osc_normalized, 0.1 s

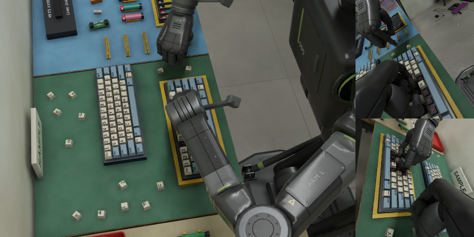R 349 -158 74, 0 0 -100, 50 86 0, 0, tips 21 44 80, 17 48 124, 6 44 74, -10 41 66, -23 39 60. L 339 8 43, -15 0 -99, -1 100 0, 8, tips 18 -30 106, 18 -64 108, 7 -43 73, -10 -40 65, -21 -40 59. Base. Camera 499 738 1115, -9 -57 -82, -99 17 -1

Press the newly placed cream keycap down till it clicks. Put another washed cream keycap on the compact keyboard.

[-0.025, 0.162, 0.001, 0.000, 0.000, 0.000, 1.00, 0.000, 0.000, 0.000, 0.000, 0.000, 0.000, 0.000, 0.000, 0.000, 0.000, 0.000, 0.000, 0.000, 0.000, 0.000, 0.123, 0.151, 0.019, 0.001, -0.043, 0.024, 0.82, 0.000, 0.000, 0.000, 0.000, 0.000, 0.000, 0.000, 0.000, 0.000, 0.000, 0.000, 0.000, 0.000, 0.000, 0.000, 0.000, 0.000, 0.000]
